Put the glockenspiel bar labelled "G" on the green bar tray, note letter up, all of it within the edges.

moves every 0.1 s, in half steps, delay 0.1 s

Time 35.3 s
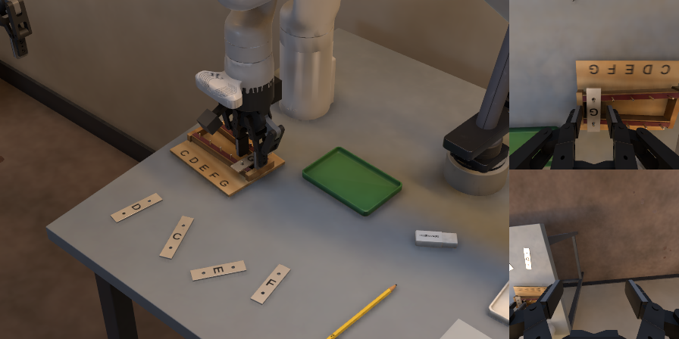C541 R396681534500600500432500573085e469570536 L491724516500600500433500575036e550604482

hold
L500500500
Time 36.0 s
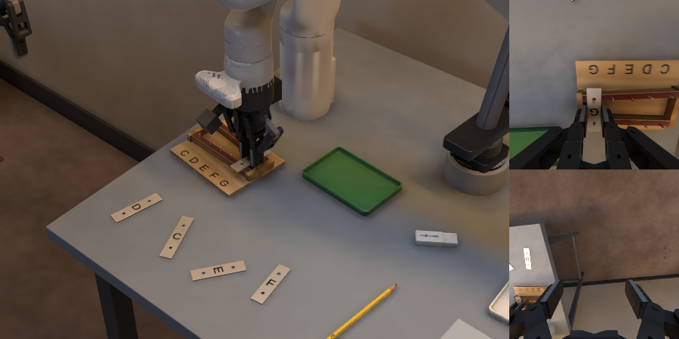C541 R396681534500600500432500573085e468570536 L492723516501600500434501575019e550604482

L503466499502502501500
L512466496500508500500
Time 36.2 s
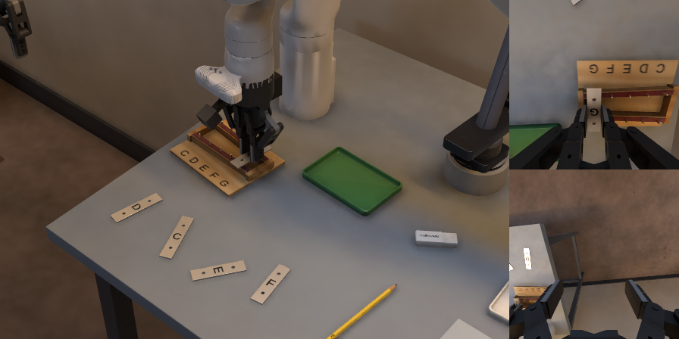C541 R396681534500600500432500573085e468570536 L492719516500600500435500576019e551602481

L529470493500518500500
L542472492500526500500e531458489
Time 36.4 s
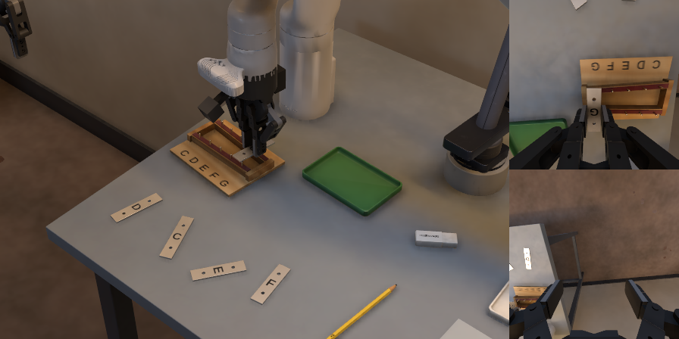C541 R396681534500600500432500573085e468570536 L495716515500600500440500580019e553598480

L551480487498530499500
L557486487498534499500
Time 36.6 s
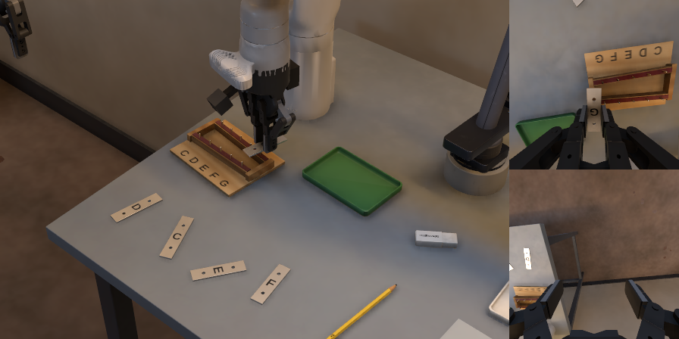C541 R396681534500600500432500573085e468570536 L500714514500600500449500586019e557593478

L560492486500534500500
L560494486500532500500
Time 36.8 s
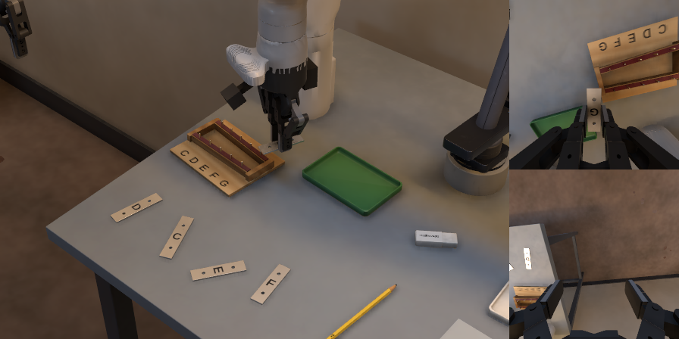C541 R396681534500600500432500573085e468570536 L507713513500600500461500592019e560588476

L560498486501532498500
L560504486499534497500
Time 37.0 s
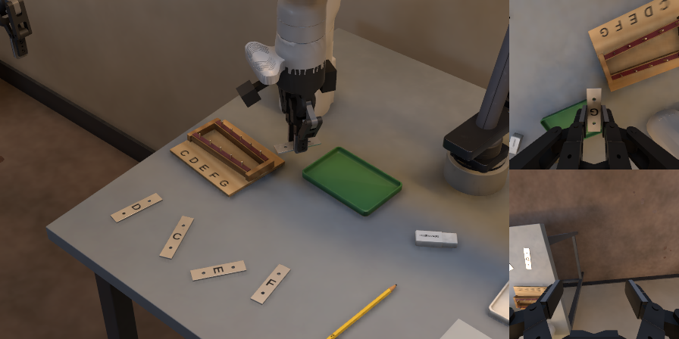C541 R396681534500600500432500573085e468570536 L514713511500600500473500596019e563585473

L556506485500534500500
L557510487500532500500
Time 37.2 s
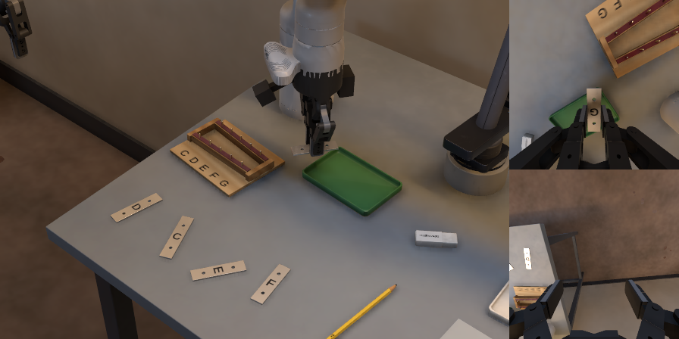C541 R396681534500600500432500573085e468570536 L520714510500600500486500599019e565582471

L553514487500530500500
L548518490500528500500e512488496
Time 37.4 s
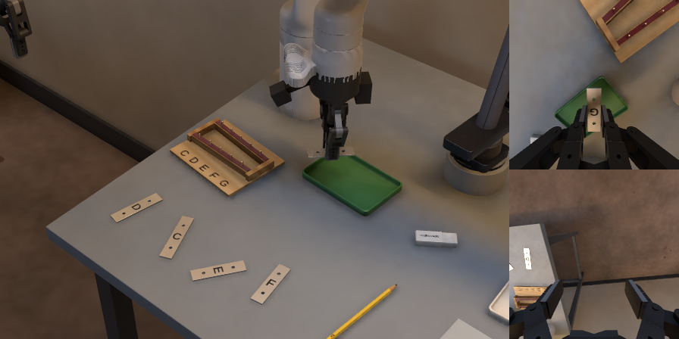C541 R396681534500600500432500573085e468570536 L526715508500600500498500600019e567580470

L534522491500524500500e506496500
L524522495500518500500
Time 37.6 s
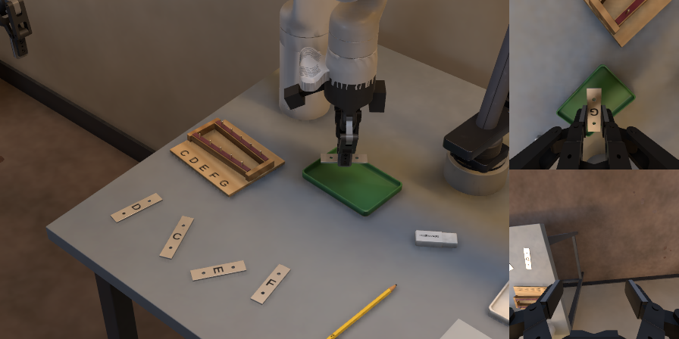C541 R396681534500600500432500573085e468570536 L530718507500600500508500600019e568579470

L514518497499510497500
L507514499
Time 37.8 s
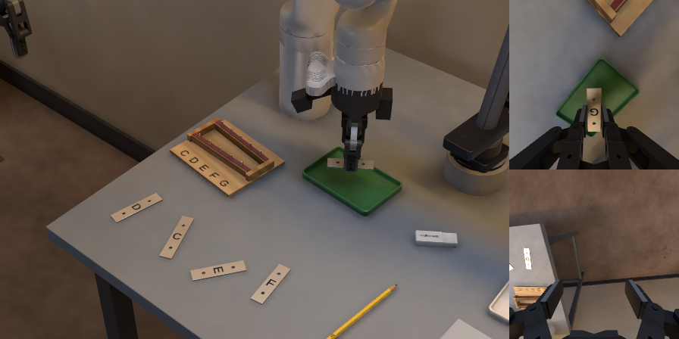C541 R396681534500600500432500573085e468570536 L532720507500600500512500599019e567580470

L500508500500502500500
hold
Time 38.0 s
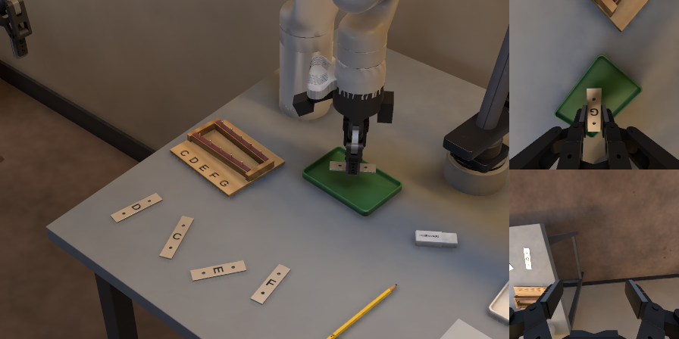C541 R396681534500600500432500573085e469570536 L532721507500600500513500599019e567581470

hold
hold
L501508503
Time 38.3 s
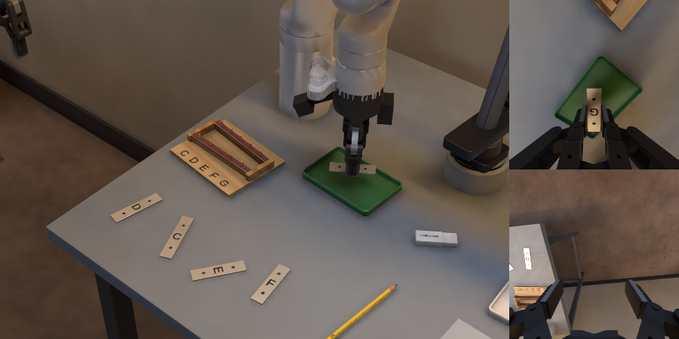C541 R396681534500600500432500573085e469570536 L532721507500600500513500599019e567581470

L500518504
L500528504
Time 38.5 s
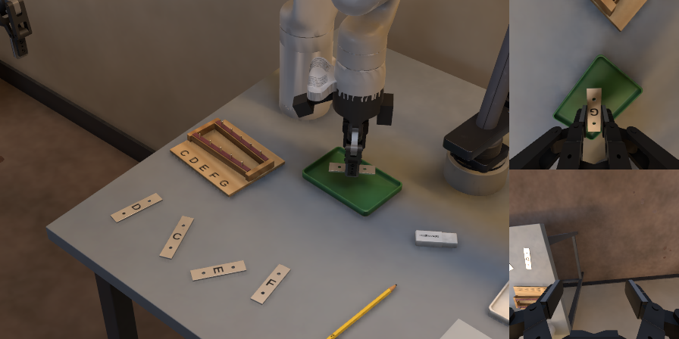C541 R396681534500600500432500573085e469570536 L532723507501600500513500599019e566582471

L498530504
L499524502
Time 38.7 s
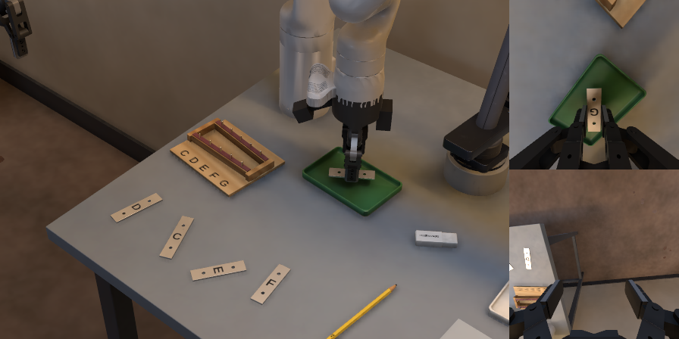C541 R396681534500600500432500573085e469570536 L532726508500600500513500599019e564584473

L503514499502500501515
L500504500
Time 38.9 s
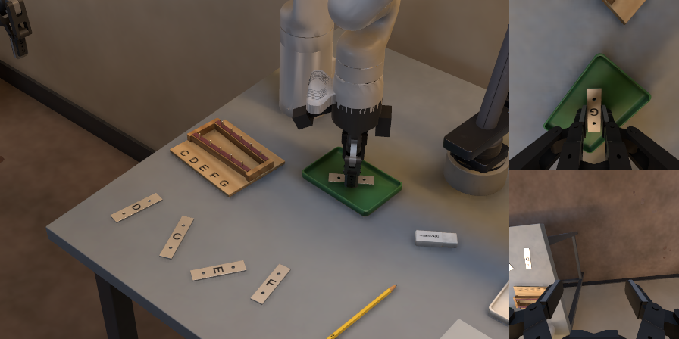C541 R396681534500600500432500573085e469570536 L532728508500600500513500599019e563585473

hold
hold
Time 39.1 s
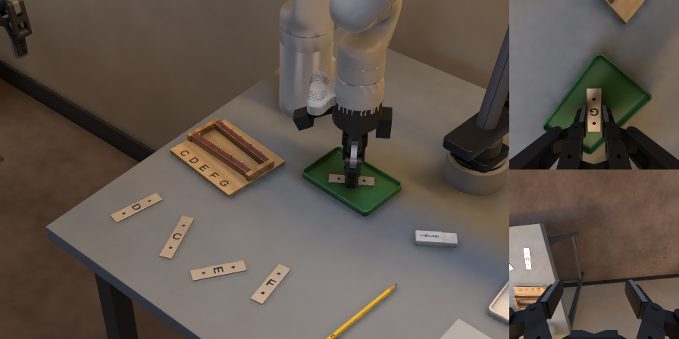C541 R396681534500600500432500573085e469570536 L532728508500600500513500599032e563585473

hold
hold
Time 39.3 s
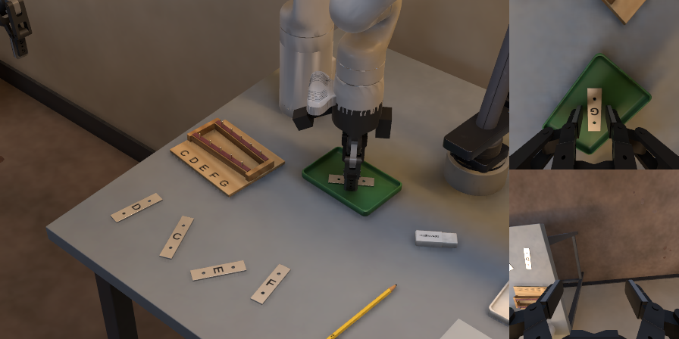C541 R396681534500600500432500573085e469570536 L532728508500600500513500599034e563585473

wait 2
L500490500
L500478500500500500523
L497460501
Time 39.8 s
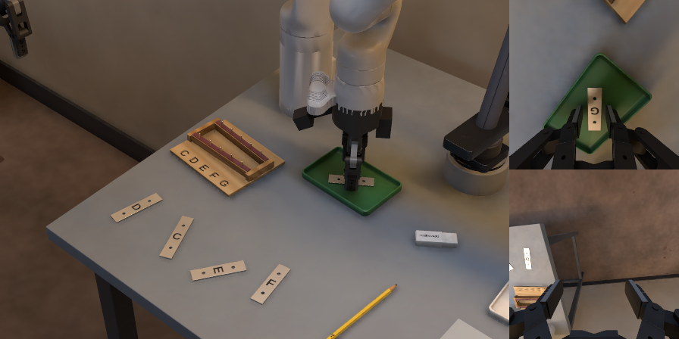C541 R396681534500600500432500573085e468570536 L532727507500600500513500599034e564583472

L500444500498500499540
L500430500500500500540e537466483
